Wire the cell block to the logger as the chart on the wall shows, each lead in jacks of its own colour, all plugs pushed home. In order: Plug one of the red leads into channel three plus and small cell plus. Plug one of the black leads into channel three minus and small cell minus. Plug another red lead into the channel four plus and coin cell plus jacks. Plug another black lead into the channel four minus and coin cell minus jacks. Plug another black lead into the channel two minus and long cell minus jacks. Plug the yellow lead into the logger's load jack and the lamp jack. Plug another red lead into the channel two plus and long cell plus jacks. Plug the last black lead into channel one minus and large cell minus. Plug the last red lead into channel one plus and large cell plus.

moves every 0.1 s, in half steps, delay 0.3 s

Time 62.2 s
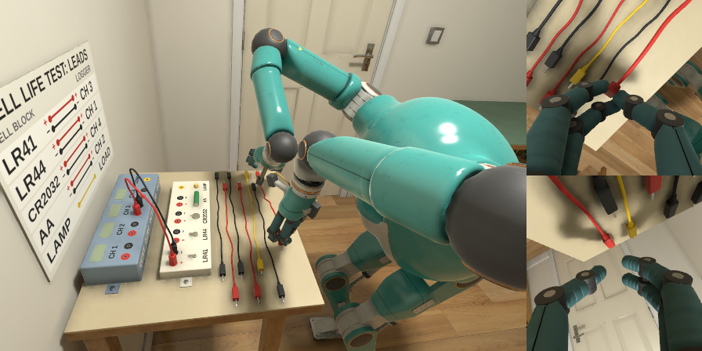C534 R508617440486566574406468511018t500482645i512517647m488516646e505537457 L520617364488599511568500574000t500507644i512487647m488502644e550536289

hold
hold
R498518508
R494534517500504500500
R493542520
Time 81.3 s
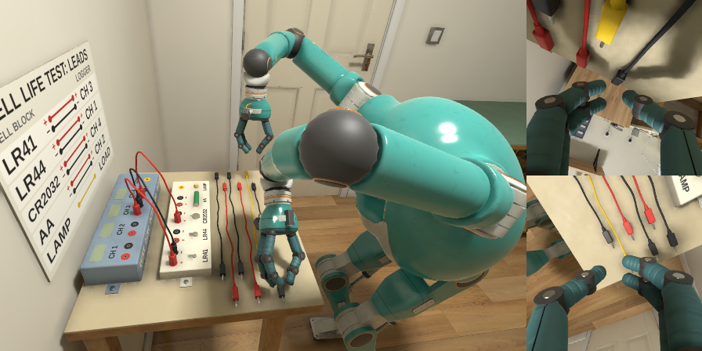C534 R500602439503599486404506527018t500482645i512517647m488517646e527541516 L519624343510565425586532540018t500518645i512483647m488483646e524542327

L498508501
Lt500503502
hold
hold
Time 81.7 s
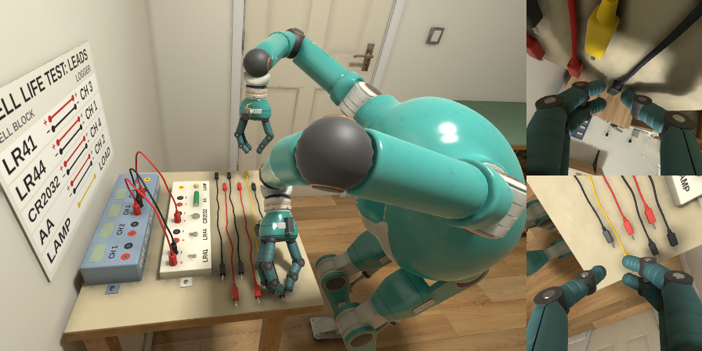C534 R501602439503599486404506527018t500482645i512517647m488517646e527541516 L519628342511565425586532540016t500516644i512483647m488483646e523544327

Lt500498502i500506500m500504501
Lt500497501
Lt500497501i500506500m500504500
Lt500496501i500506500m500506500
Lt500502501i500501500m500506500
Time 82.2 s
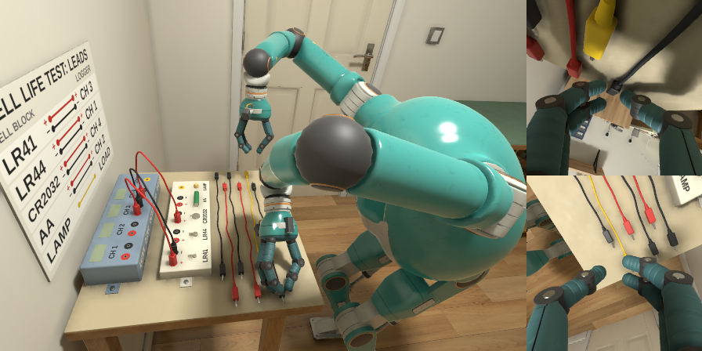C534 R501602439503599486404506527018t500482645i512517647m488517646e527541515 L519628342511565425586532540014t500515645i512484647m488484646e523544328

Lt500502500m500505500
Lm500506500
Lt500487495i500512496m500508496
Lt500476488i500520491m500516491
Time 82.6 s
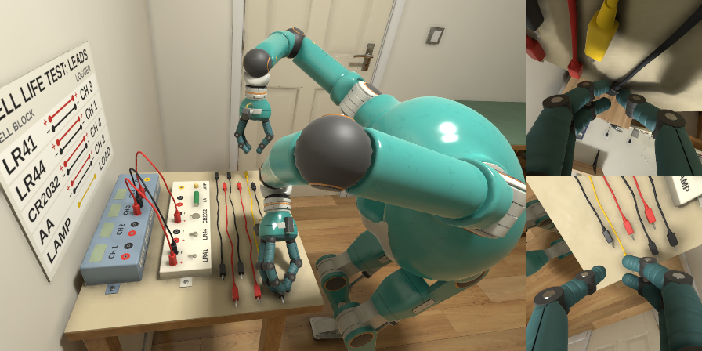C534 R501602439503599486404506527018t500482645i512517647m488517646e527541516 L519628342510565425586532540005t500511646i512487648m488490647e523544328

Lt500469481i500528486m500521487
Lt500472482i500529485m500517490
Lt500474483m500514491
Li500530484
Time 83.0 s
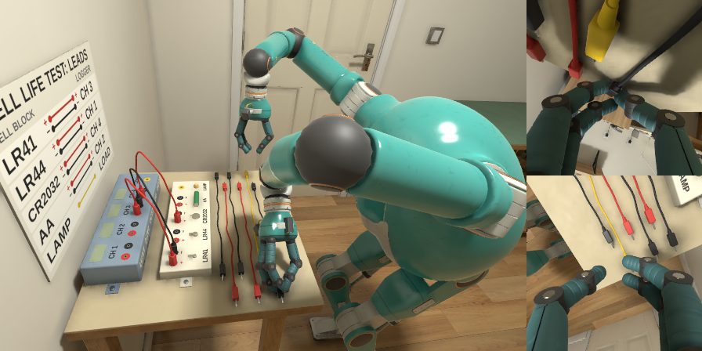C534 R500602439503599486404506527018t500482645i512517647m488517646e527541515 L519628342510565425586533540000t500508644i512487647m488499644e523544328

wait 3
L499498498502500499500
L500486500
R501504495507500503500 L499472503505500501500t500476485i500529485m500511493
R503508489519500505500 L500466504515498505500t500482490i500525488m500507496
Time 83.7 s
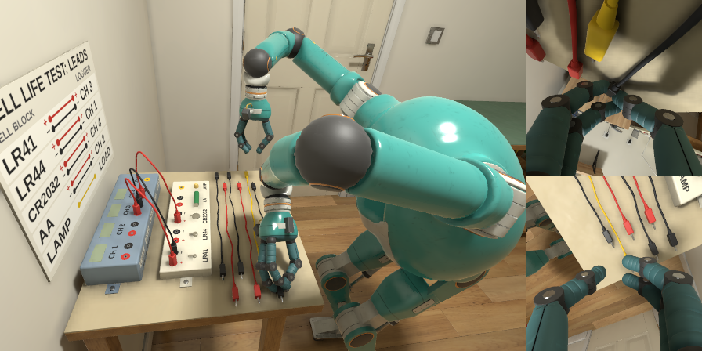C534 R501602439503599486404506527018t500482645i512517647m488517646e527541515 L519629342510565425586533540000t500506644i512487647m488502642e523544328

R505514481532500507500 L500472504527494510500t500487494i500520491m500503498
R507522473542500508500 L498480504538492512500t500490496i500518493m500501500
R509526469547498509500 L498484504546490515500
R509526469550498510500e446476374 L500488504547490516500m500502499e558486410
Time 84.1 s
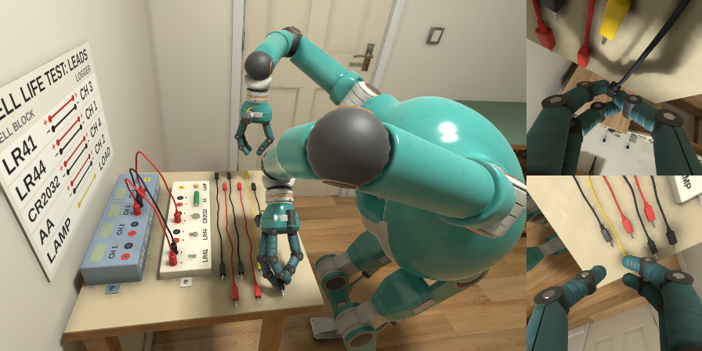C534 R501604437501600496404502527018t500482645i512517647m488517646e524540512 L519623343509572431584531544000t500506644i512487647m488502642e526539324

R508526470550498510500e455480366 L500488504547490516500e563492414
R508526470547498509500e463494364 L500488504546490515500e566502416
R508528470547500509500e472508363 L500488504546492515500
R509530469549500508500e481520360 L500490504546492515500
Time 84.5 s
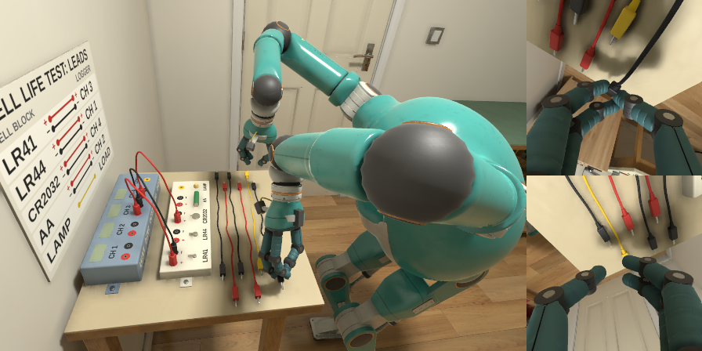C534 R502609432495596528404488524018t500482645i512517647m488517646e512535489 L519621344505589455578524557000t500507645i512487648m488500643e536535306

R509528472545498508500e495518375 L500492504544490516500
R508522479535498507500e507512395 L500492504543490514500
R503512486522498506500e512502430 L500492504535494512500
R501506495e508498467 L501496502519496508500
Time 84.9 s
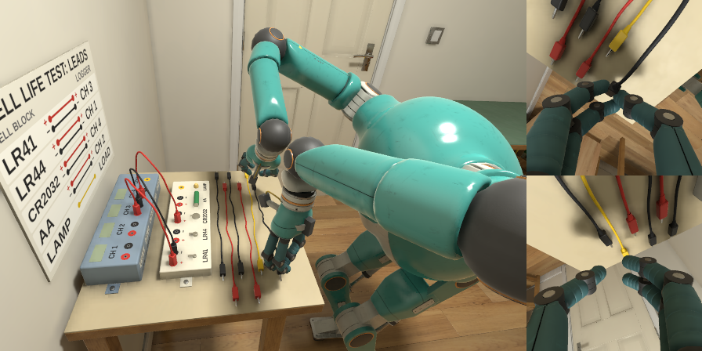C534 R504615426488576564405472515018t500482645i512517647m488517646e506536458 L519618346494600494571509570000t500507645i512487648m488500643e552537288

R500502500502500499500 L499500503507498503500
hold
R500502500500500500500
hold
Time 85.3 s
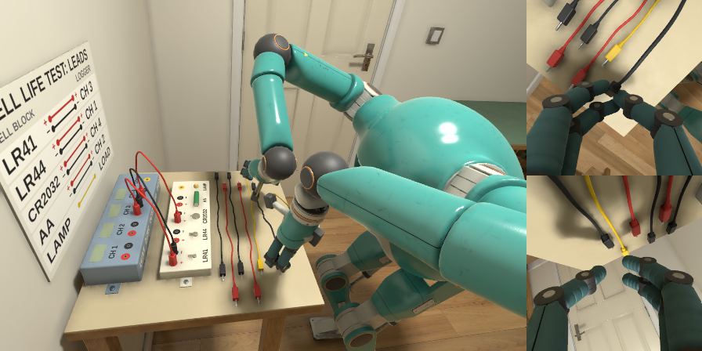C534 R505617423485565574406467510018t500482645i512517647m488517646e507538442 L519617347487598513568499574000t500507645i512487648m488500643e564542278

R500500500
R499508505
R495524515
R493536520500502500500
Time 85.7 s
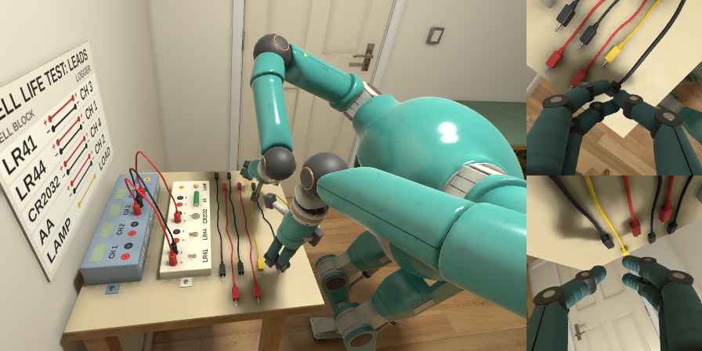C534 R505617424485565574406468510018t500482645i512517647m488517646e507538442 L518617348486598514567499574000t500507645i512487648m488500643e565542278

R493542520
R497538514
R500530507
R499518503498500501500
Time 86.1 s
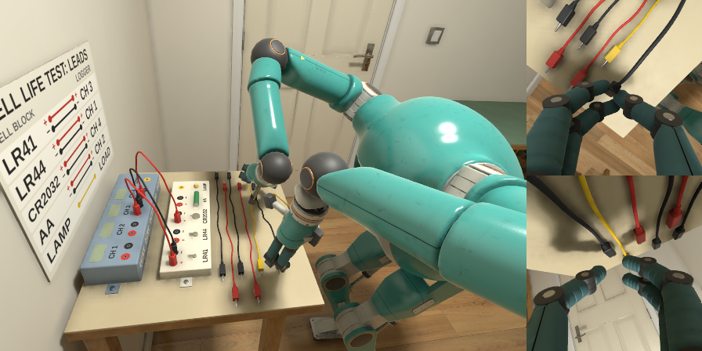C534 R504622426486565574406468511018t500482645i512517647m488517646e506540443 L518617348486598514567499574000t500507645i512487648m488500643e565542278

hold
Lt500490495i500519491
Rt500497502
Rt500496502
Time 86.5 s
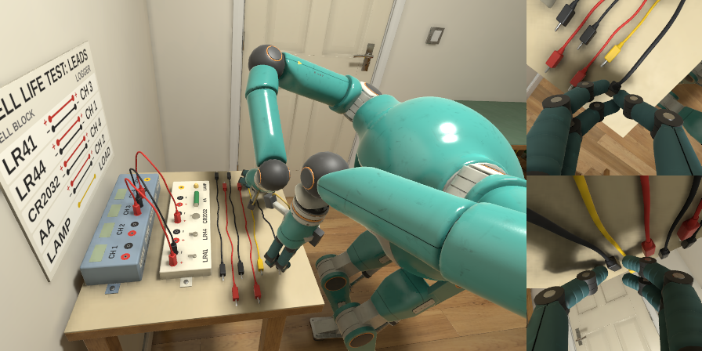C534 R504628428486565574406467511016t500484644i512517647m488517646e504544443 L519617348486598514567499574000t500507645i512487648m488500643e565542278

Rt500501502i500495500m500496501
Rt500502501
Rt500503501i500495500m500496500
Rt500503501i500494500m500494500
Rt500503501m500494500
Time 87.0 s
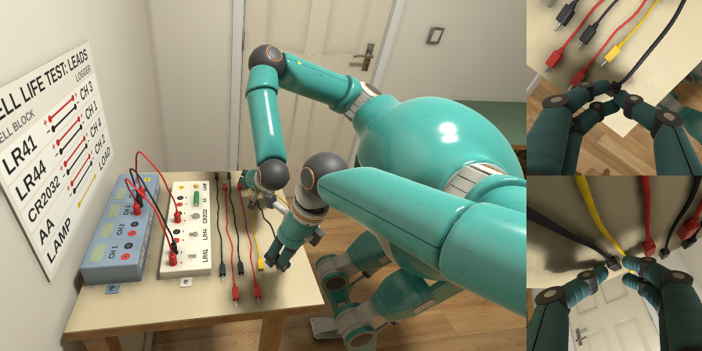C534 R504628428486566574406468511015t500485644i512516647m488516646e504544443 L519617348486598514567499574000t500508645i512487647m488500643e565542278

Rt500499501i500499500m500495500
R500506500t500498500i500499499m500494500
Rm500494500
Rm500494499
